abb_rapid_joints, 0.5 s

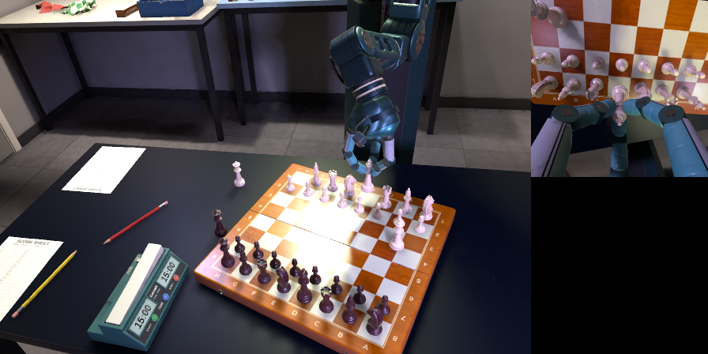R joints 46 18 94 36 -94 120, 422 -261 114, 0 -2 -100, -92 -39 0, 10, tips 0 -14 151, 12 7 151, -10 6 151. Torso joints 708. Camera 1072 -540 631, -79 7 -60, 16 98 -10
MoveAbsJ [45.9,18.4,93.9,36.4,-93.6,119.5], vmax, fine, tool0;
g_MoveTo 9.8;
Set_thumb [0.0,-13.6,151.4];
Set_index [12.1,7.0,151.0];
Set_middle [-10.4,6.0,151.2];
Set_torso [707.5];

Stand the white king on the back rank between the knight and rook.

MoveAbsJ [45.7,18.2,91.1,36.2,-91.5,118.1], vmax, fine, tool0;
g_MoveTo 6.0;
Set_thumb [0.0,-11.9,150.6];
Set_index [9.6,5.5,150.5];
Set_middle [-8.8,5.2,150.6];
